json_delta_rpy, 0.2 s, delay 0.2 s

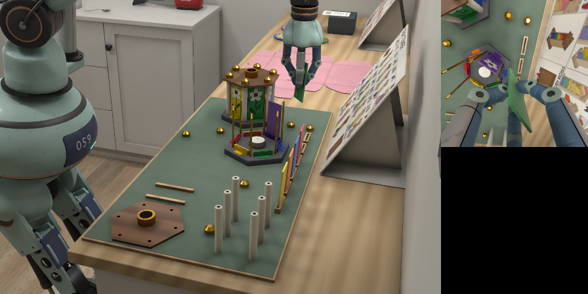R 572 168 190, 0 2 -100, 93 -36 -1, 1, tips 0 -7 147, 9 6 147, -6 3 146. Base. Camera 767 -1017 634, -28 84 -46, 95 32 0

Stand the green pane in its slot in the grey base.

{"arm": {"position": {"x": -19.9, "y": -33.3, "z": 11.4}, "rotation": {"roll": 1.0, "pitch": 0.0, "yaw": 17.8}}}
